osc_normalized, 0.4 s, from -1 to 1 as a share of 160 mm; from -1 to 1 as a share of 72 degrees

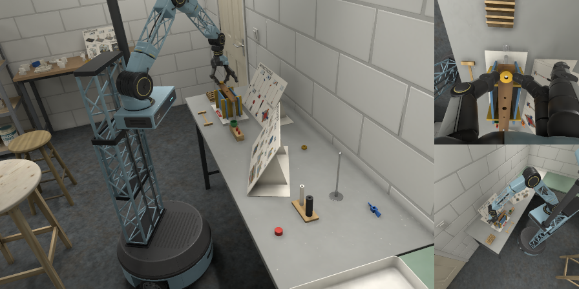R 343 643 185, 1 0 -100, 89 45 1, 23, tips 0 -25 175, 30 103 174, 0 21 178, -30 94 176. Base. Camera 855 -1483 1034, -23 82 -52, 97 21 -11

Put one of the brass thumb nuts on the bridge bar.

[0.002, -0.003, -0.001, -0.001, 0.008, -0.616, 0.89, 0.000, 0.000, 0.000, 0.000, 0.000, 0.000, 0.000, 0.000, 0.000, 0.000, 0.000, 0.000, 0.000, 0.000, 0.000]
